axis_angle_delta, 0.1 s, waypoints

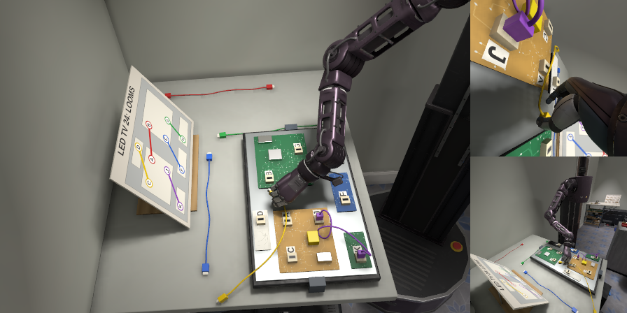R 453 -368 58, -3 -55 -84, 100 -7 0, 17, tips 13 19 104, 13 60 105, 5 36 62, -8 34 56, -18 33 50. Base. Camera 1019 -71 1040, -50 -38 -78, -55 83 -6

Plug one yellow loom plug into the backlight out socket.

position: -0.3 0.4 2.5; rotation: -0.82 0.03 0.57 5.0; gripper: 1.8; thumb: 0.0 0.0 0.0; index: 0.0 0.0 0.0; middle: 0.0 0.0 -0.1; ring: 0.0 0.0 -0.1; little: 0.1 0.1 -0.1
base: 0.0 0.0 0.0
